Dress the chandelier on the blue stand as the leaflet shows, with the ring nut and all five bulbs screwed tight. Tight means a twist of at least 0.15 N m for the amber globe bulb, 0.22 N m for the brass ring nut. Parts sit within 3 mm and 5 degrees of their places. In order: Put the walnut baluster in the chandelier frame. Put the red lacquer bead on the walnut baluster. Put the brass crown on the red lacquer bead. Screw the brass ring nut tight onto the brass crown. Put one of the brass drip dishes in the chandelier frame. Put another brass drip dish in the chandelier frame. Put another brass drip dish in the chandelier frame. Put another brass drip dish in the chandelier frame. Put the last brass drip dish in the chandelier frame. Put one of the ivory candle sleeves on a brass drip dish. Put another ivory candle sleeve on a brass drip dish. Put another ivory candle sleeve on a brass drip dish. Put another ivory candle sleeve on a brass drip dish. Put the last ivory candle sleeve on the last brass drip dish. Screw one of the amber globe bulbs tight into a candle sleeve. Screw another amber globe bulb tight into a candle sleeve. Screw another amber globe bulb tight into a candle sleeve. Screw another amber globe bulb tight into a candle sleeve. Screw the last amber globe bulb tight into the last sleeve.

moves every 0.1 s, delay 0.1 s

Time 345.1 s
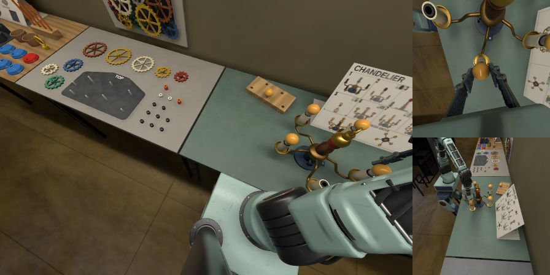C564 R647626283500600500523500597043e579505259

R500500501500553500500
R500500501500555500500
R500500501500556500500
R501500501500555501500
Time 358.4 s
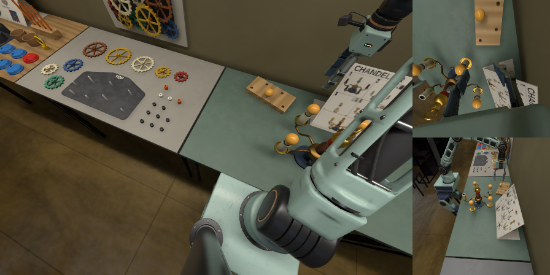C564 R613606368499600500541500591070e572515292

R459508534500487500500
R459510534500487500500
R460518533501486500500
R465527529501486500500
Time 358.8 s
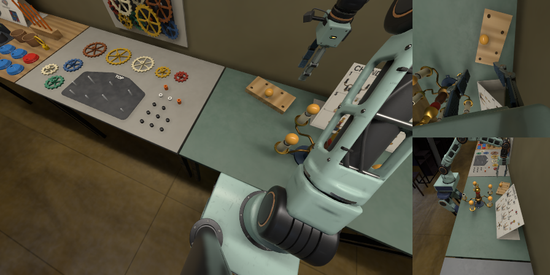C564 R594610383500600499521501598070e568520301

R471538524501486500500
R479545518501487500500
R486545511501488500500
R494540505501490500500
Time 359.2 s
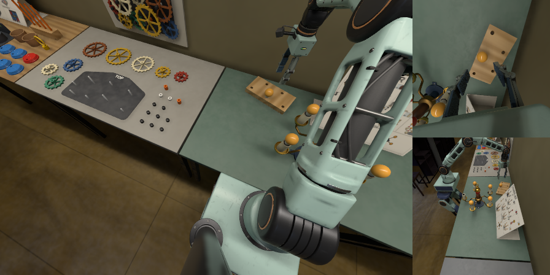C564 R582627392500600499500501600070e566528310

R498530501501492501500
R500520500501495500500
R501509500
R500502500500500500500
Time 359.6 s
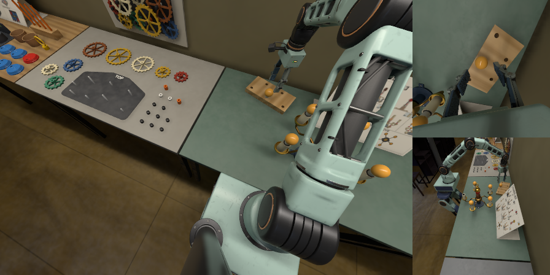C564 R581638393500600500490500600070e567533314

hold
hold
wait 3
R499508500
R498517501
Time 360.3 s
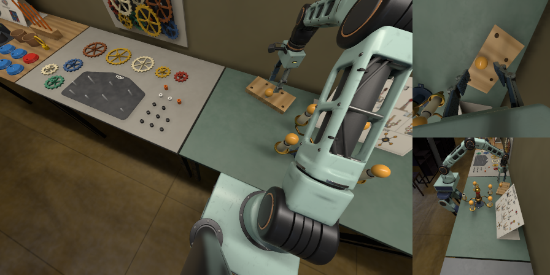C564 R581639393500600500490500600070e567533314

R498526501
R498530500
R498526500
R499517500
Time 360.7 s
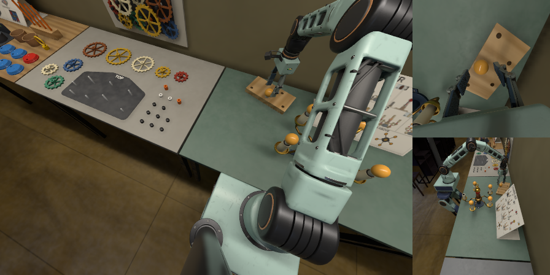C564 R581649393500600500490500600070e568538317

R500508500
R500502500
hold
R500500500500500500469
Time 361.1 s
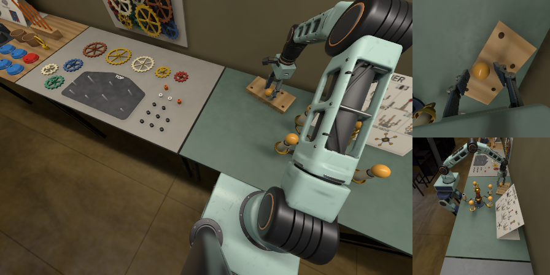C564 R580654393500600500490500600070e568540318

hold
hold
hold
hold
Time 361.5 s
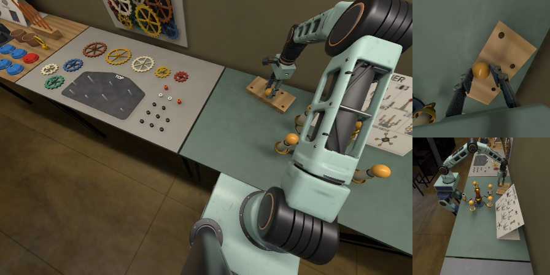C564 R581654393500600500490500600043e568540318

hold
hold
R500499500500500500494
hold
hold
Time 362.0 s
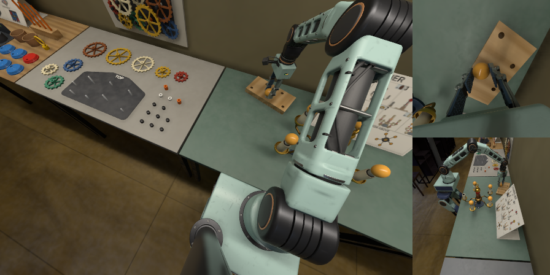C564 R581654393500600500490500600043e568540318

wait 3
R500491500
R500480499500499500500
R503471496
R507469489500499500500
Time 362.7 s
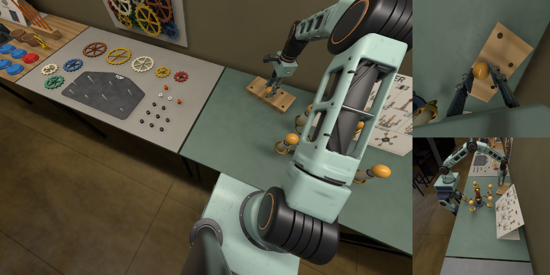C564 R581651393500600500490500600042e568537317

R516478477
R524489465500499500500e507477477
R527496462e508480477
R523498465499499500500e508484480
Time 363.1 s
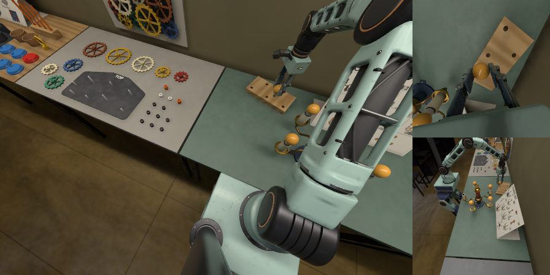C564 R587640384500600501488499599042e570528308

R517499474
R511499484
R505500492
hold
